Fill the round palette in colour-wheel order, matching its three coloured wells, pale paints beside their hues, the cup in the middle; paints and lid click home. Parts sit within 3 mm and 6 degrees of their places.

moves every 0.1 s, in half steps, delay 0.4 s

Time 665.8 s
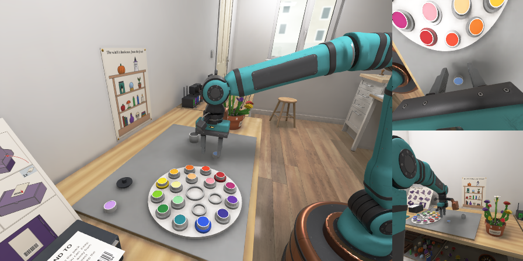C525 R516585394500600499404500530046

hold
hold
hold
hold
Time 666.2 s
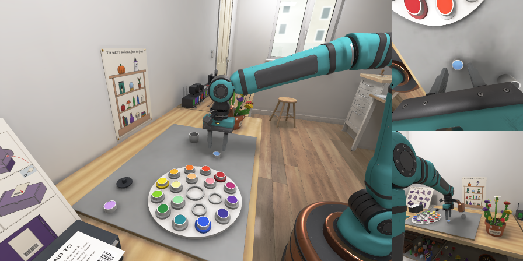C525 R522587405500600500406500535046

R501518498
R501536498
R501542498
R500530500
R503514500
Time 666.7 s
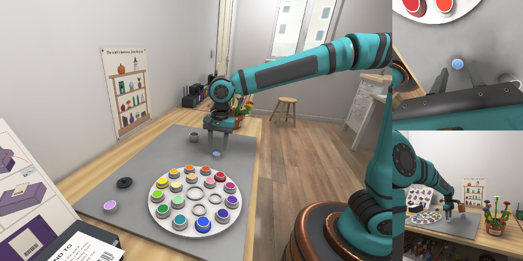C525 R522587405500600500406500535046

hold
hold
R502496501
hold
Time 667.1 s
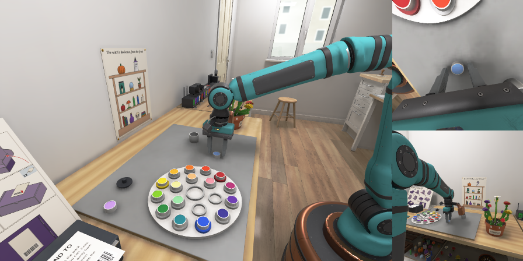C525 R522594405500600500406500535046

R502498501500500500460
R503498500500500500460
R503498500500500500462
hold
R502494501
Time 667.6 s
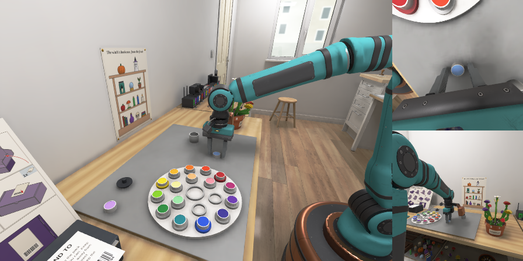C525 R522595405500600500406500535046

R502478501
R501458496
R495446473500504503500
R488448447500506503500
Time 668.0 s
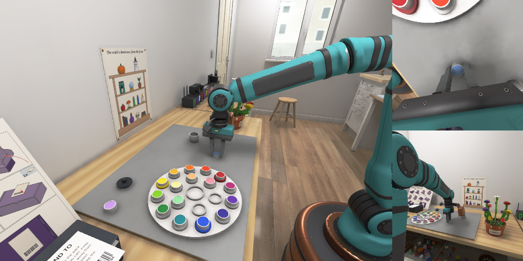C525 R522595405501600500406500535028

R480462418500508500500
R475476399498508499500
R472488389498510499500
R472494387499510502500
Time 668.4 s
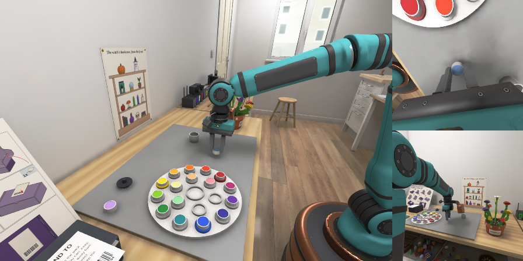C525 R522588403500600500407500536028

R472496387499510502500
R471496388499508502500
R471498388498508499500
R471498388498508499500
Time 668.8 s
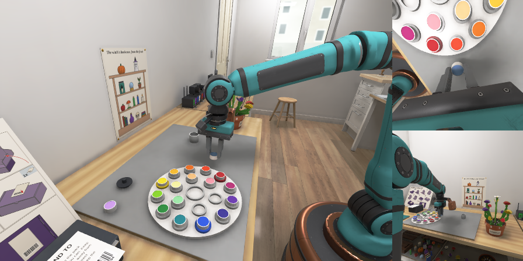C525 R517584385500600501409500542028

R472498387499508502500
R472498389499508502500
R475502396499508502500
R478504409497510500500
